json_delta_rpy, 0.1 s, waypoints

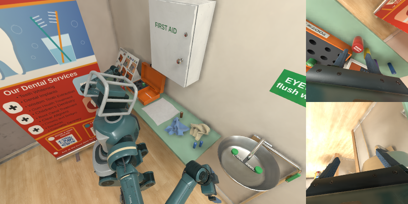R 430 -450 181, 54 -20 -82, 35 94 0, 110. L 115 655 84, 19 18 -97, -70 72 0, 53. Base. Camera 117 -575 935, 18 70 -69, 96 -28 -4

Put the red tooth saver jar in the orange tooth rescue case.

{"right": {"position": {"x": 0.6, "y": 0.4, "z": -0.4}, "rotation": {"roll": 0.0, "pitch": 0.1, "yaw": 0.3}}, "left": {"position": {"x": -0.4, "y": -0.1, "z": -9.3}, "rotation": {"roll": 0.0, "pitch": -0.1, "yaw": -0.1}}, "base": {"forward": 0.9, "left": -0.3, "turn_left": 0.0}}
